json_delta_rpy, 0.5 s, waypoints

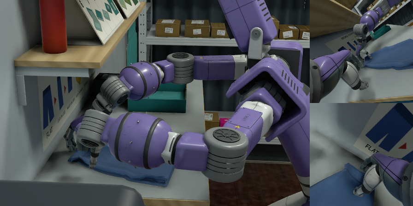R 633 171 25, 0 0 -100, 99 11 0, 65, tips 15 7 125, 21 87 125, 4 87 125, -13 87 122. L 512 368 108, 24 -28 -93, -47 80 -36, 45, tips 15 -17 125, 21 -77 126, 4 -77 126, -13 -77 122. Base. Camera 10 1414 655, 28 -90 -33, -95 -30 1

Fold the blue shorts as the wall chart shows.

{"right": {"position": {"x": 0.0, "y": 0.0, "z": -7.5}, "thumb": {"thumb_x": 0.0, "thumb_y": -0.7, "thumb_z": 0.0}, "index": {"index_x": 0.0, "index_y": 0.2, "index_z": 0.0}, "middle": {"middle_x": 0.1, "middle_y": -0.3, "middle_z": 0.0}, "ring": {"ring_x": 0.0, "ring_y": 0.2, "ring_z": 0.0}}, "left": {"position": {"x": -0.1, "y": -0.2, "z": 0.0}, "thumb": {"thumb_x": 0.1, "thumb_y": 0.2, "thumb_z": 0.0}, "index": {"index_x": -0.1, "index_y": 0.5, "index_z": 0.0}, "middle": {"middle_x": 0.1, "middle_y": 0.6, "middle_z": -0.1}, "ring": {"ring_x": 0.1, "ring_y": 0.4, "ring_z": 0.0}}, "base": {"forward": 0.1, "left": 0.0, "turn_left": 0.0}}
